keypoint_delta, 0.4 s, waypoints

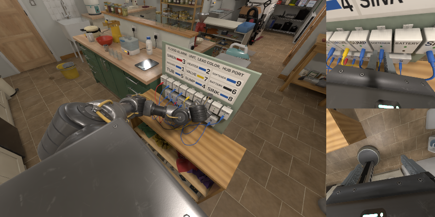R 510 302 -135, 0 100 0, 67 0 -74, 110. L 243 540 517, 41 56 72, 68 34 -65, 19. Base. Head 48 47. Camera 745, 0 73 68, 100 0 0

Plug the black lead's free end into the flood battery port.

R501501500 L457454439497498503495498502 B500500500 E499500
